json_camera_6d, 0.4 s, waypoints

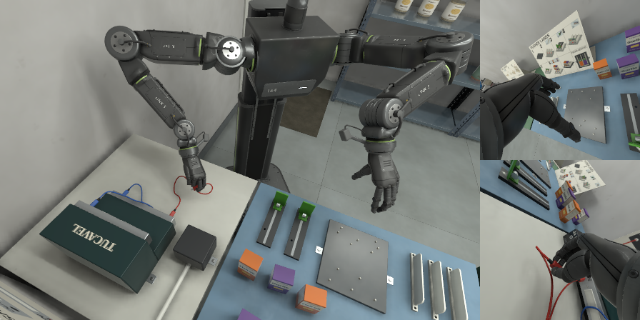R -147 90 870, -13 75 65, 50 62 -61, 7, tips 12 30 104, 19 50 105, 5 50 105, -9 36 47, -18 35 43. L 319 82 634, -6 64 76, -24 -75 62, 81, tips 13 10 103, 18 -89 104, 3 -90 105, -11 -90 102, -24 -88 86. Base. Camera 800, 6 -65 -76
{"right": {"position": [-0.147, 0.090, 0.870], "rotation": [0.856, -0.244, 0.456, 0.500, 0.619, -0.606], "gripper": 0.007, "thumb": [0.012, 0.030, 0.104], "index": [0.019, 0.050, 0.105], "middle": [0.005, 0.050, 0.105], "ring": [-0.009, 0.036, 0.047], "little": [-0.018, 0.035, 0.043]}, "left": {"position": [0.319, 0.082, 0.634], "rotation": [-0.969, 0.146, -0.199, -0.239, -0.751, 0.615], "gripper": 0.081, "thumb": [0.013, 0.010, 0.103], "index": [0.018, -0.089, 0.104], "middle": [0.003, -0.090, 0.105], "ring": [-0.011, -0.090, 0.102], "little": [-0.024, -0.088, 0.086]}, "base": [0.000, 0.000, 0.000]}

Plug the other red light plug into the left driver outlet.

{"right": {"position": [-0.076, 0.146, 0.844], "rotation": [0.551, -0.515, 0.657, 0.834, 0.367, -0.412], "gripper": 0.000, "thumb": [0.013, 0.042, 0.100], "index": [0.018, 0.045, 0.103], "middle": [0.005, 0.044, 0.102], "ring": [-0.009, 0.035, 0.047], "little": [-0.018, 0.035, 0.043]}, "left": {"position": [0.319, 0.082, 0.634], "rotation": [-0.969, 0.145, -0.200, -0.239, -0.751, 0.615], "gripper": 0.081, "thumb": [0.013, 0.010, 0.103], "index": [0.018, -0.089, 0.104], "middle": [0.003, -0.090, 0.105], "ring": [-0.011, -0.090, 0.102], "little": [-0.024, -0.088, 0.086]}, "base": [0.000, 0.000, 0.000]}
